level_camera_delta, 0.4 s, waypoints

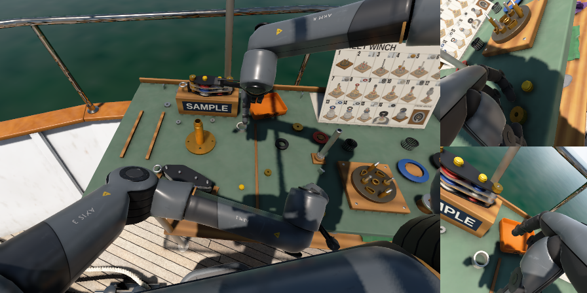R 92 446 482, 0 100 0, 26 0 97, 71, tips 17 -13 122, 29 105 124, 6 44 75, -13 40 67. L 260 600 199, -3 100 2, -77 -1 -64, 19, tips 17 -22 107, 26 -71 109, 6 -44 75, -13 -40 67. Base. Head -10 54. Camera 609, 0 81 59, 100 0 0

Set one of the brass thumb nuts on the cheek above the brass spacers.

R500500500t500500500i500500500m500500501r500500500 L499508500500500500500t500500500i500500500m500500500r500500499 B500500500
